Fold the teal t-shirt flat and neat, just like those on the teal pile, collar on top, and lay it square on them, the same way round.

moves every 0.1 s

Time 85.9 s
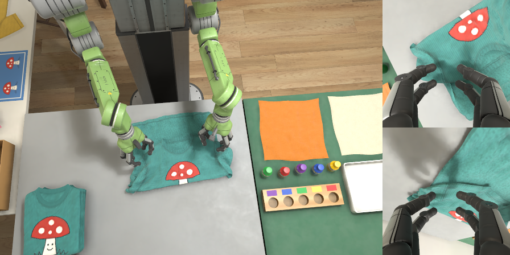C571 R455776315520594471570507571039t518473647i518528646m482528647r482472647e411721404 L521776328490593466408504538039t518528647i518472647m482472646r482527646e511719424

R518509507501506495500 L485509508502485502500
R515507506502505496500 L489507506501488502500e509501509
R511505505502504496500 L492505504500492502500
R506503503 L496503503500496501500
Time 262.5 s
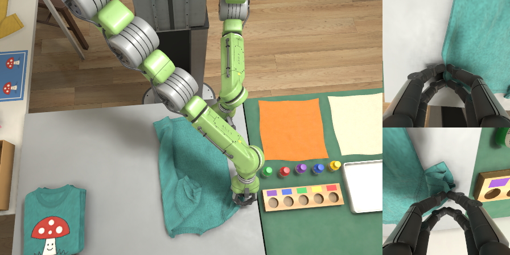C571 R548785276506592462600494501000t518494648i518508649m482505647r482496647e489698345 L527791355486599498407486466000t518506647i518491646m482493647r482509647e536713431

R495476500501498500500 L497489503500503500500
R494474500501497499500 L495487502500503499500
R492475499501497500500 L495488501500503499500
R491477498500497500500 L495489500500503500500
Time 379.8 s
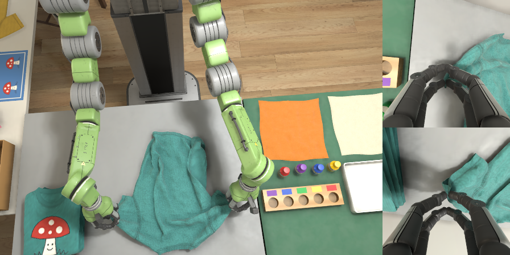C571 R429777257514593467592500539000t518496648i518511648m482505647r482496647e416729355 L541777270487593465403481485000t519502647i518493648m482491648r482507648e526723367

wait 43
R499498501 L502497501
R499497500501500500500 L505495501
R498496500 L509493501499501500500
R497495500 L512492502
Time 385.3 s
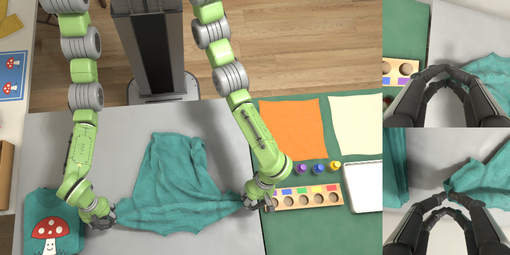C571 R428774256514594468592499540000t518496648i518512648m482505647r482496647e415727353 L552772271487592464403481486000t519502647i518493648m482491648r482507648e531720366

hold
hold
hold
hold
R499499501
hold
hold
L500499501
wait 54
R499501505 L499501505
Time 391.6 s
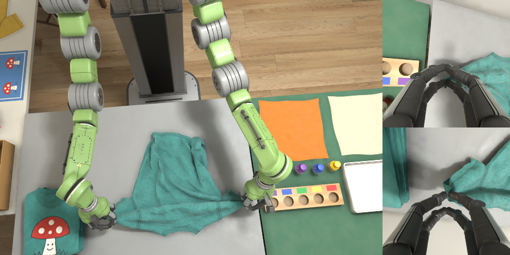C571 R428773256514594468592499540000t518496648i518511648m482505647r482496647e415727353 L552772271487592464403481486000t519502647i518493648m482491648r482507648e531720366

R498504509500500499500 L498504509500501501500
R497507513500500498500 L498507514500501502500
R497509515500500498500 L498510517500501502500
R497511517501500498500 L497512518500500502500
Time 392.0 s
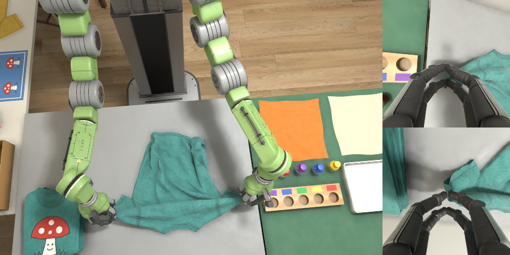C571 R427776260516594468592498540000t518496648i518511648m482505647r482496647e414731357 L552775275485592464403479487000t519502647i518493648m482491648r482507648e531723370

R497512517501500498500 L497513517500500503500
R497512516501501498500 L496514516499501503500
R497513515502501497500 L496514515499502503500
R498513515502501497500 L497514515500501503500
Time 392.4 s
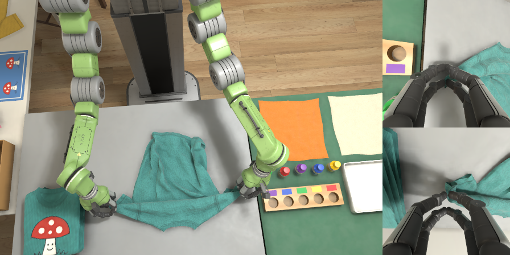C571 R426781267518593470592495539000t518496648i518511648m482505647r482496647e413735363 L550781282481591464404475488000t519502647i518493648m482491648r482507648e530727376

R498514515502501498500 L497514514500501502500
R498511512501501499500 L497512512500501502500
R499508508501501499500 L497508509
R499504505 L498504505
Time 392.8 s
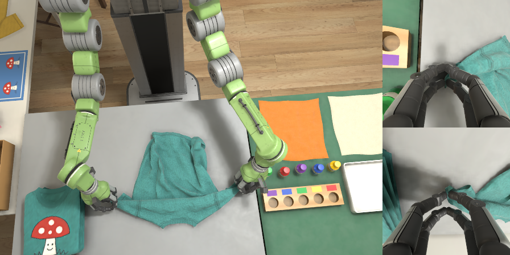C571 R425787272521594472592491537000t518496648i518511648m482505647r482496647e412737367 L549787287477591464405472489000t519502647i518493648m482491648r482507648e529730379

R499502502500500499500
R500500501
hold
L500499501
hold
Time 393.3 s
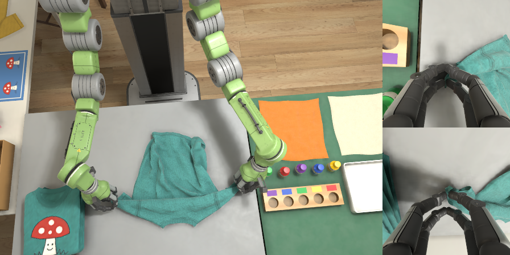C571 R425787273522593472592490537000t518496648i518511648m482505647r482496647e412738367 L549787288477591464405472489000t519502647i518493648m482491648r482507648e529730380

R499499501t501529480i500458471m500463472r500538471 L501499501t500473481i500541470m500540471r500459469
R497498501t501512491i500476487m500482488r500518487 L501499501500500501500t500490492i500521486m500521487r500479486
R497498500500500501500t500493498i500499497m500506498r500494498 L502499501t500510498i500497496m500498497r500503496
R497498500t500487499i500507499m500513500r500487500 L503499502t500515500i500489499m500491499r500511499
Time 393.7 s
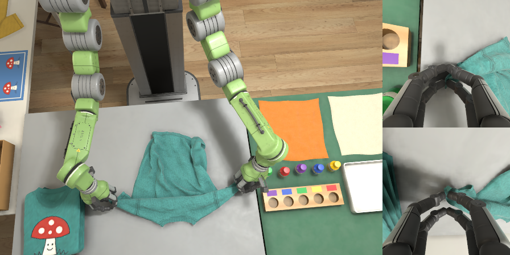C571 R424787272521594472592491537002t518491646i518510646m482507645r482493645e412738367 L550787288476590464405471489000t519507645i518493645m482491645r482508646e529730379

R498499501t500487500i500510500r500488501 Lm500488501r500512500
Lm500490501r500510501
Rt500498500i500503500 Lm500496500r500504500
Lm500500501
Ri500499500 Lm500501500r500499500
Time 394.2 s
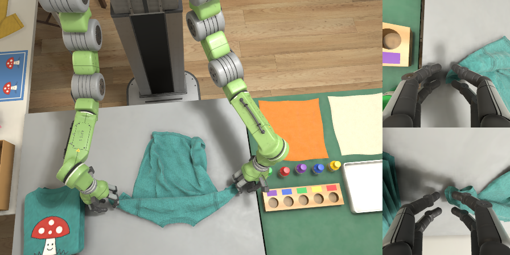C571 R424787272521594472592491537021t518481646i518518646m482518647r482483647e412738367 L550787288477590464405471489019t519518647i518483647m482481647r482519646e530730379

Rt500501500 Lm500501500
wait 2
R496492501t500499500i500501500m500501500r500498500 L504492502t500503500i500496500m500497500r500503500
R494484502501501500500 L508483503
R497474507501503500500m500501500 L503473506501500498500t500503500
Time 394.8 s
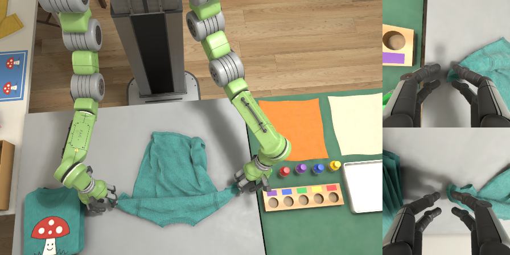C571 R423784273521594472593491537021t518481646i518518646m482518647r482481647e411737367 L552784288477590464405471489024t519520647i518480647m482480647r482520647e530729379

R502467512502504502500 L494468510503500496500
R507466520502504503500 L484466515504500494500
R510469526502505503500 L477469517505500494500
R511480529503505502500 L474479518505500495500e485501509
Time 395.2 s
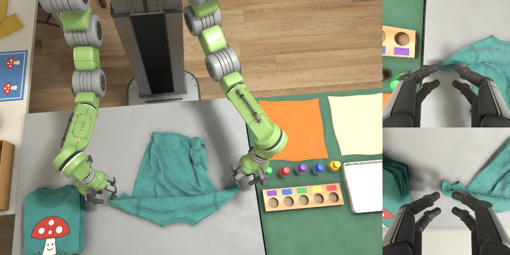C571 R425771280516595473595493530021t518481646i518519646m482519647r482481647e413736371 L547771294484593468403479488026t519521647i518479647m482479647r482521647e526726383

R512491528504504502500e503501506 L473489518504501496500e486503511
R512498529504504501500 L473495519504501498500
R513500530503504501500 L473496520503501498500
R513500532503504500500 L471497522503501499500
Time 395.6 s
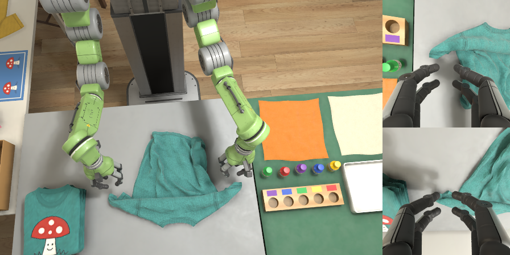C571 R430768292512596476597494524021t518481646i518519646m482519647r482481647e415738378 L536768302488596473402484488026t519521647i518479647m482479647r482521647e519727390

R514499533504503500500 L470497523503501499500
R515500534504503500500 L469497524503501499500
R515500535504504500500 L468498524504501498500
R516501537504504500500 L466499526504501498500
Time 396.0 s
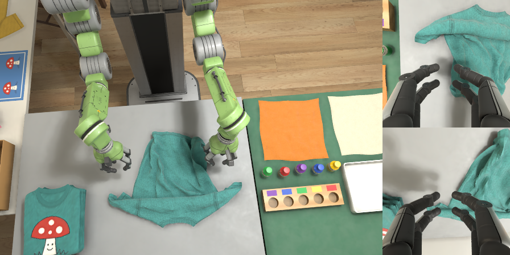C571 R437768307511597480598493518021t518481646i518519646m482519647r482481647e416739388 L523766312490597477401488488026t519521647i518479647m482479647r482521647e514727398

R516500536503503501500 L466499526503501499500
R514500531503503501500 L471500522502501500500
R510500523 L479500516502501500500
R505501512 L488500509
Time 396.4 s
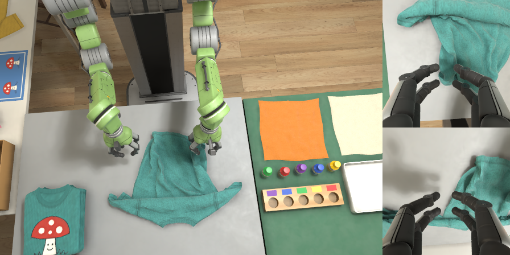C571 R442768319509598483599494514021t518481646i518519646m482519647r482481647e416740396 L511766321492598480401490489026t519521647i518479647m482479647r482521647e511727407

R502501504
hold
hold
R502500502501503500500t500502500i500498500m500497500r500503500 L499501504499501499500
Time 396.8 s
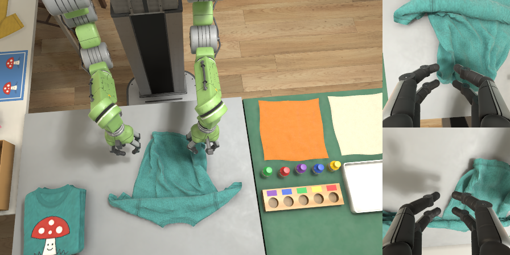C571 R443769320509598484599493514021t518481646i518519646m482519647r482481647e415740397 L510767321492598481401489489026t519521647i518479647m482479647r482521647e511727407

R505502504503506500500t500504500i500496500m500495500r500505500 L497503509499502498500
R508505505504510501500t500504500m500495500r500505500 L496505512498504498500
R510507505505512502500t500504501i500496501m500494500r500505500 L495508514497505498500
R510509505505513502500t500504501i500496501m500494500r500505500 L495510514497505498500e499511519
